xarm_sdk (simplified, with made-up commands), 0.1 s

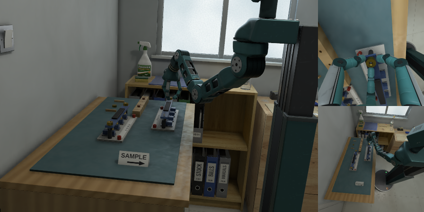R 407 -475 947, 1 1 -100, -73 69 0, 31, tips 0 -24 152, 21 12 152, -21 12 152. Base. Camera 278 1351 1409, 10 -96 -27, -99 -12 5
arm.set_servo_cartesian([406.9, -474.5, 946.7, 179.9, 0.6, -133.5])
arm.set_gripper_position(180)
arm.move_thumb(0.0, -24.1, 151.8)
arm.move_index(20.5, 11.9, 151.9)
arm.move_middle(-20.8, 12.0, 151.8)
base.move(0.0, 0.0, 0.0)

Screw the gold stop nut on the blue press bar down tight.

arm.set_servo_cartesian([406.8, -474.5, 946.7, 179.9, 0.6, -118.0])
arm.set_gripper_position(193)
arm.move_thumb(0.0, -25.2, 151.8)
arm.move_index(21.3, 12.5, 151.9)
arm.move_middle(-21.5, 12.2, 151.8)
